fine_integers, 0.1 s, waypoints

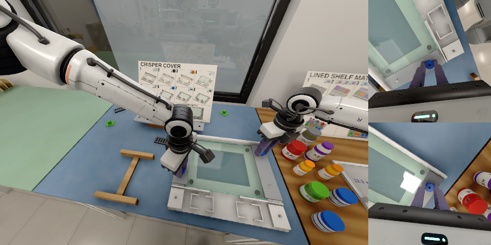R 436 -318 46, 0 0 -100, 27 -96 0, 25. L 350 17 45, 0 0 -100, -87 49 1, 25. Base. Camera 152 2 498, 71 2 -71, 2 -100 0
43616,-31759,4552,31098,4326,-29,2522,34960,1709,4525,15919,-27050,-73,2525,0,0,0

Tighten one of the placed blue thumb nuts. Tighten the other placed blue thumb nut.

43618,-31800,4580,31311,-2354,-30,0,34883,1748,4544,9853,-29811,-79,21,1,-9,-1
